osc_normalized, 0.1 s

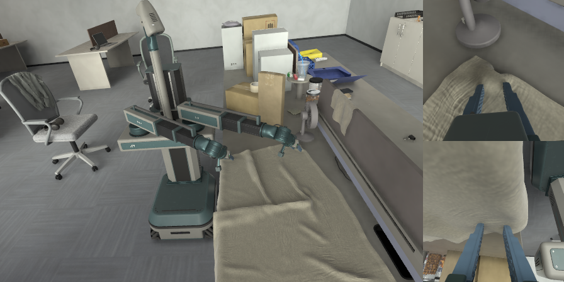R 312 387 22, -66 24 -72, -34 -94 0, 31. L 258 764 21, -53 44 -72, 64 77 1, 31. Camera 1442 432 848, -84 -9 -53, -5 99 -10

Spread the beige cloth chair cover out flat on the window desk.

[0.000, 0.000, 0.000, 0.000, 0.000, 0.000, 0.22, 0.000, 0.000, 0.000, 0.000, 0.000, 0.000, 0.23]
